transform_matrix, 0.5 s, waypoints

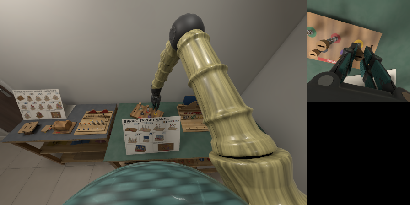R 781 -76 934, 0 0 -100, -48 -88 0, 19. Base. Camera 131 -7 1664, 70 -5 -71, -8 -100 0
matrix: 0.878 -0.479 0.003 0.781 -0.479 -0.878 -0.004 -0.076 0.005 0.002 -1.000 0.934; gripper: 0.019
base: 0.000 0.000 0.000

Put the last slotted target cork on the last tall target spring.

matrix: 0.878 -0.479 0.004 0.782 -0.479 -0.878 -0.004 -0.077 0.006 0.002 -1.000 0.928; gripper: 0.000
